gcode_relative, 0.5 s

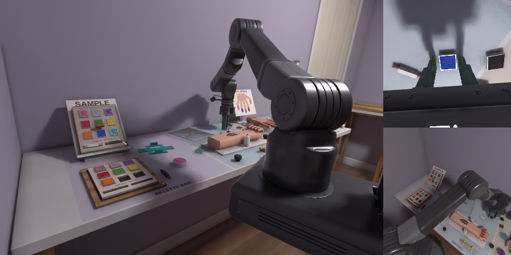R 510 -513 21, 0 0 -100, 21 -98 0, 38. Base. Camera 3 514 318, 56 -78 -27, -80 -59 5

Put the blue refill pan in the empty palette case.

G91 G1 X-0.2 Y0.0 Z-4.0 A-0.2 B0.0 C0.0 S37.9
